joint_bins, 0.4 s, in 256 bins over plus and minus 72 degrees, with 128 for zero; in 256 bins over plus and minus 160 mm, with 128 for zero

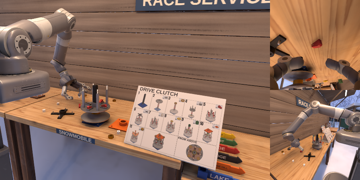R joints -16 67 33 84 -88 85 56, 568 237 76, 8 -52 -85, 99 -4 12, 46, tips 0 -36 158, 30 125 157, 0 33 160, -30 125 157. Torso joints 875. Base. Camera -293 -740 496, 84 48 -27, 50 -86 5

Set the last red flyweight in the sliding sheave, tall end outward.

140 137 134 102 151 143 142 77 128 128 128 128 128 128 128 128 128 128 128 128 128 128 128 128
